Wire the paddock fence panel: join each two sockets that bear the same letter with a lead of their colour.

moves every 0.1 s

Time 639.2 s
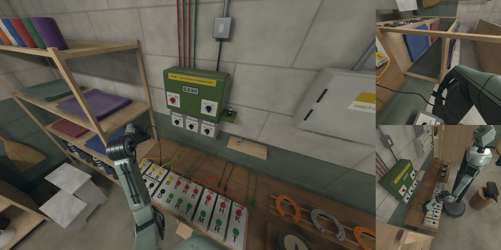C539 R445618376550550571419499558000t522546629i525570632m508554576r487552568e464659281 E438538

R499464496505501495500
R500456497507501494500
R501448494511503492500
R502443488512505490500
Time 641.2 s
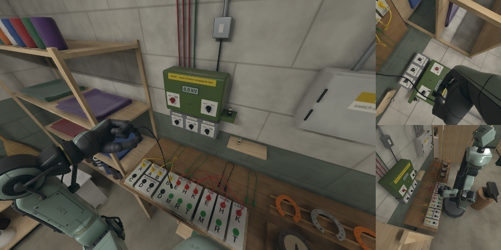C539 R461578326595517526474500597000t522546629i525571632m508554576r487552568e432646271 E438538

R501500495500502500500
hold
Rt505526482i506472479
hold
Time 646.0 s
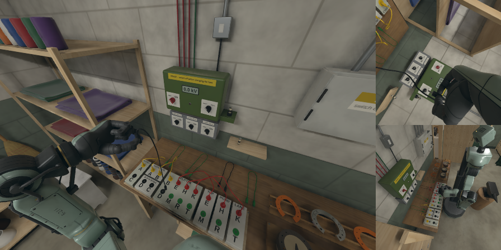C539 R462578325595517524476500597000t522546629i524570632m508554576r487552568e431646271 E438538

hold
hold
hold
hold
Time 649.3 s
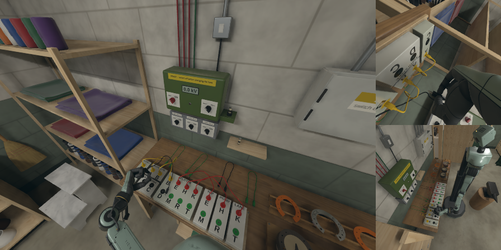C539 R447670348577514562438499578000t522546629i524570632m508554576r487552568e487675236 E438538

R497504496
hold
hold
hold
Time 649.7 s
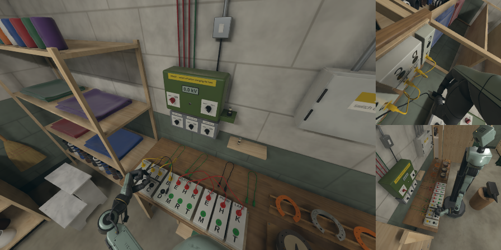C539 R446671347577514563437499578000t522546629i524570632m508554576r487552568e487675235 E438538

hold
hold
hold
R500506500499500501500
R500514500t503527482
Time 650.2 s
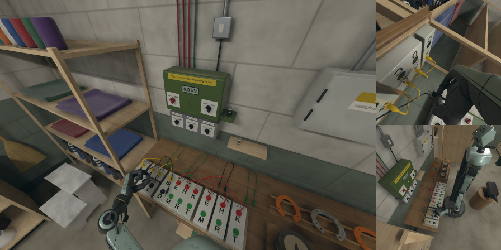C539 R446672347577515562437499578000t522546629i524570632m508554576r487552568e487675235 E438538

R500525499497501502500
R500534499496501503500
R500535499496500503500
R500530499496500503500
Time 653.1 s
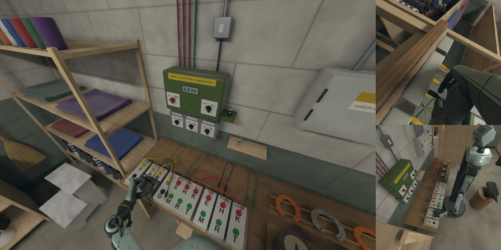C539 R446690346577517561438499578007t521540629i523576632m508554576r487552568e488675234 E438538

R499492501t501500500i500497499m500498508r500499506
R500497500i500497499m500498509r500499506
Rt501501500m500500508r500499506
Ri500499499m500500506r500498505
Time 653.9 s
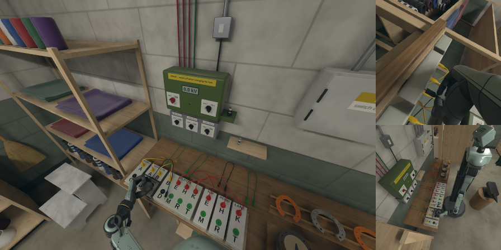C539 R446689346577517561438499578000t522543629i525568631m508553589r487548580e488675234 E438538

R500502500t500504500i500495500
R500504500i501495500
R500506500t500504500i500499500
R500508500t501503497i501496497
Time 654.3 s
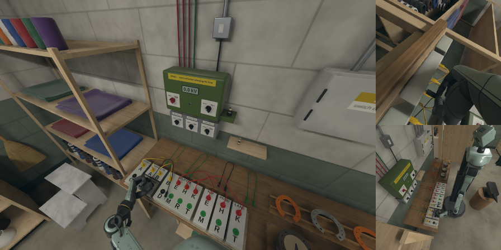C539 R445690347577517561438499578000t522546630i525566632m508553589r487548580e488675235 E438538

R500511500m500500498r500500498
R500514500t501504497i501493496
R500513500t501505498i501493497m500500497r500501497
R501513500t501507497i501493497
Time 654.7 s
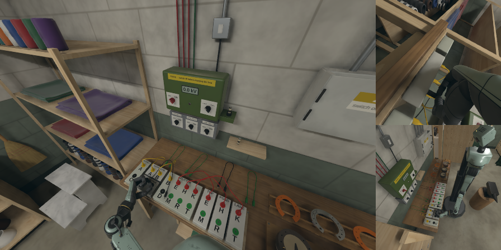C539 R445692347577517562438498578000t522545629i525565631m508553587r487549577e487675236 E438538

Ri501492496m500500498r500500498
R501513501498500499500
Rt502508496i502491495m500500498r500500499
Rt501506497i501493497m500500499
R501512501t500502499i500497499m500500501
R501511501t500499500i500501500m500500501r500500501
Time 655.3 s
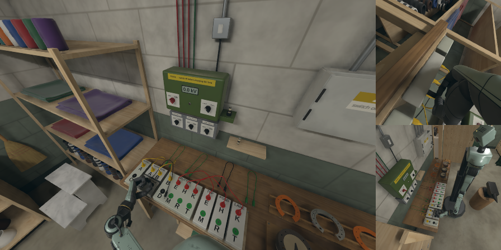C539 R445691347577517562438498578000t522545629i525565632m508553585r487549575e487675236 E438538

R501508501
R501505501t500498500i500502500
R500501501
R500498500t500496500i499504500
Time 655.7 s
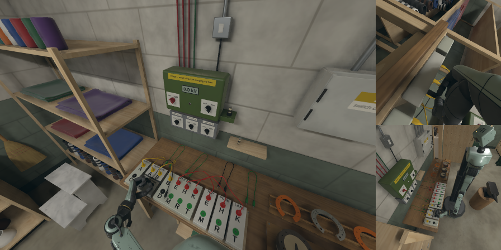C539 R445691347577518561438499578000t522544629i525566631m508553586r487549576e488675235 E438538

R500497500t500494500i498510500m500500501r500500501
R500496500t500491500i498511499m500500502r500500502
R498496498i499508500r500499503
R495495496t501497500m499500502
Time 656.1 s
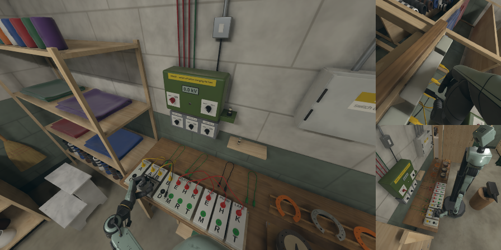C539 R445690346577517561438500578011t522535629i523577631m508553587r487549578e488675235 E438538

R492490493m499500502
R490484491
R489476491499500501500
R492470491497500502500
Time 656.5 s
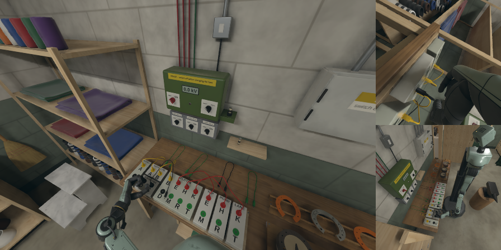C539 R441683343577518561438500578012t523535629i523578631m508553589r487548579e487675235 E438538

R500470493493499506500
R509475495490498511500
R516485497486497514500
R520493498484497516500
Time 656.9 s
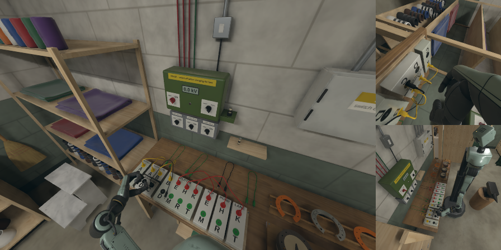C539 R444673340570539559435502576012t523535629i523578631m508553589r487548579e488675235 E438538

R521497499483497517500
R521499500483497516500
R520499500484497515500
R519500500485497515500
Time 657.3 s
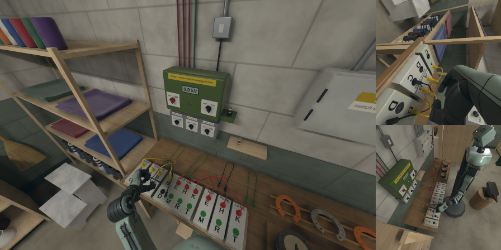C539 R452673339554568549430505571012t523535629i523578631m508553589r487548579e489675235 E438538

R519500500485497515500
R519501501485498515500
R518501501486498515500
R518502501486497514500
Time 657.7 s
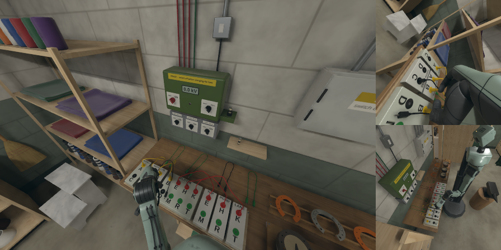C539 R460675339534588533426503567012t523535629i523578631m508553589r487548579e488675240 E438538

R519502501485497514500
R520503501484497515500
R519507501485497514500
R517515499486498513500
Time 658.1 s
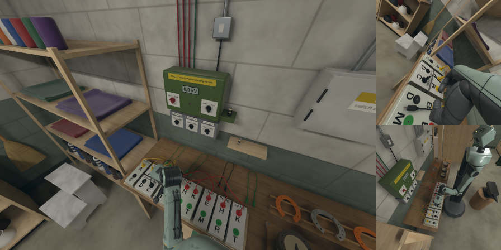C539 R468677338512598513422501563012t523535629i523578631m508553589r487548579e490674249 E438538

R513522497489498510500
R507526496494499506500
R501525496
R499519497499500500500
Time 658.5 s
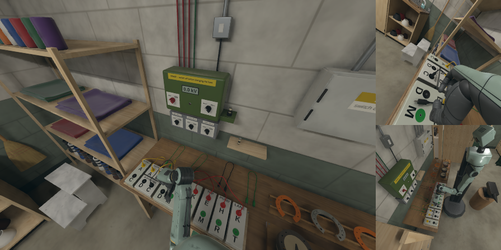C539 R471688336501600502421500561012t523535629i523578631m508553589r487548579e492674247 E438538

R498511498
hold
R500501500
hold
hold
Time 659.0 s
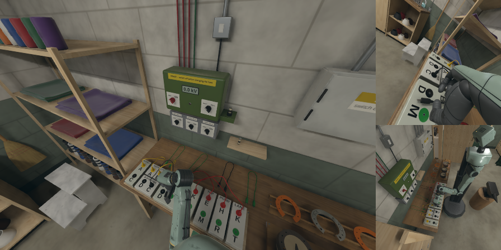C539 R471690336501600501421500561012t523535629i523578631m508553589r487548579e492674245 E438538

R500505497
R499510494
R499514492
R499516492
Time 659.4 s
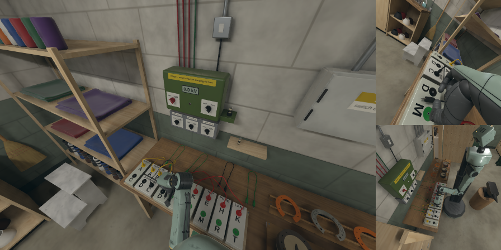C539 R470694334501600501421500561012t523535629i523578631m508553589r487548579e492675241 E438538

R499515495
R500511499
R500509500
R500506500
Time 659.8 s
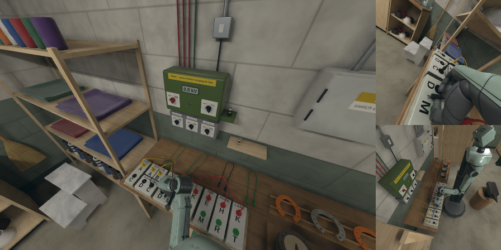C539 R470700332501600501421500561012t523535629i523578631m508553589r487548579e491675238 E438538

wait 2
R500500500
hold
Rt499502500i500498500
Rt500505500i501494500
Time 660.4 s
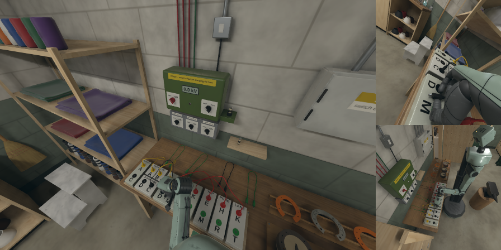C539 R470701332501600501421500561011t522535629i523578631m508553589r487548579e491675237 E438538

hold
Ri501494500
Ri501494500
Ri501494500
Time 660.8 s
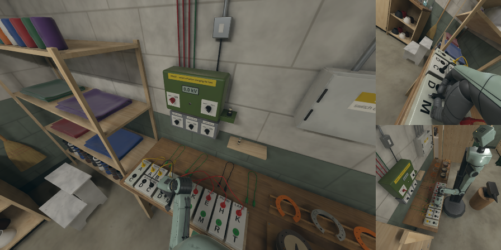C539 R470701332501600501421500561003t523540629i524571631m508553589r487548579e491675237 E438538

Rt500500498i500496497
Rt500501498m500500499r500501499
Rt500505498i500496498m500500498r500501498
R500499500m500500497
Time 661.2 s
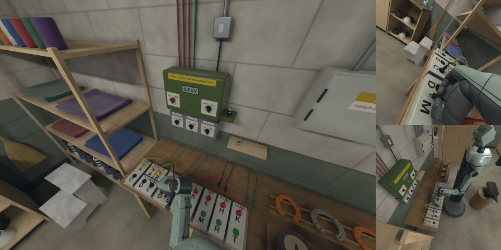C539 R470701332501600501421500561002t522540628i525568630m508553588r487549578e491675237 E438538

R500497500i501495499r500500498
R500492500t501505498i501494498m500500498r500500498
R500485500t501506498i501493497
R500477500t501507498m500500499
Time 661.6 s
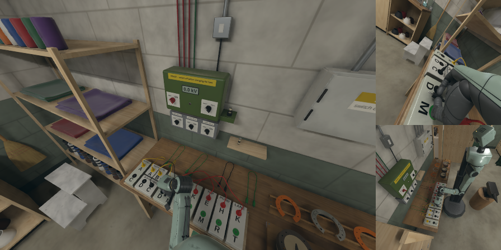C539 R470697332501600502421500561000t523541628i525567631m508553585r487549576e491675239 E438538

R499469500501500500500t501508497i502493496m500500499r500500499
R493465503503501497500
R486465505506501494500t501508496i502491495m500500499r500500499
R479470508509501491500
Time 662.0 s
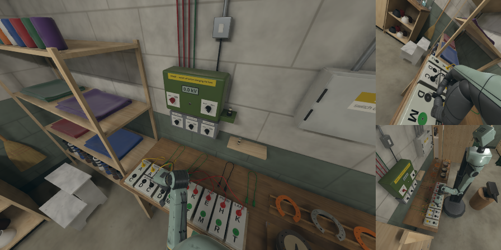C539 R467682334506600507421500562000t523541628i526567631m508553584r487549575e491674245 E438538

R474476511512502488500t501509496i501490495m500500499r500500499
R471480512514503487500
R471483512514503487500t501511495i501489494m500500499
R472485511514503487500
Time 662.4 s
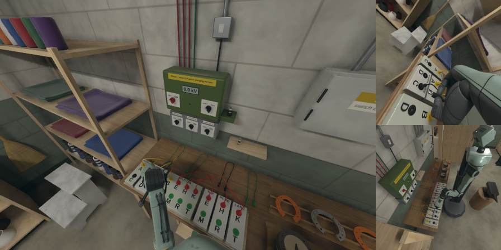C539 R456672340526593525425503566000t523541629i525567632m508553583r487549574e486674248 E438538

R471486512514502487500t501512494i502488493m500500499r500501499
R470489513515502487500
R469491514515503486500t502513494i503487492m500500499
R468495514516503485500
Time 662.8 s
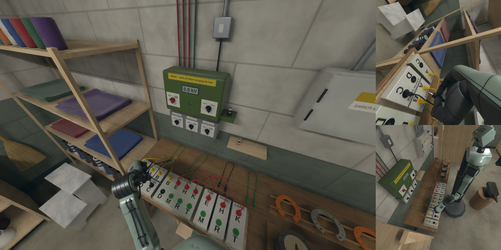C539 R443667346546578543428504570000t523542629i525567631m508553582r487550573e479673250 E438538

R466501516517503484500t502514493i503486491m500500499r500500499
R465505516518503483500
R466508516517503484500t501515492i501485490m500500499
R468510516517503484500
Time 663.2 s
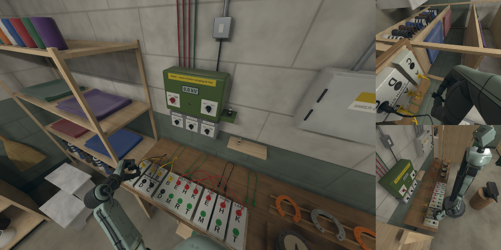C539 R429667354565551556433503574000t523542629i524567631m508553581r487550572e471672250 E438538

R470511516516503485500t502516492i504484490r500500499
R472511515514502486500
R475510514513502487500t502517491i504483489m500500499
R482508511510501491500
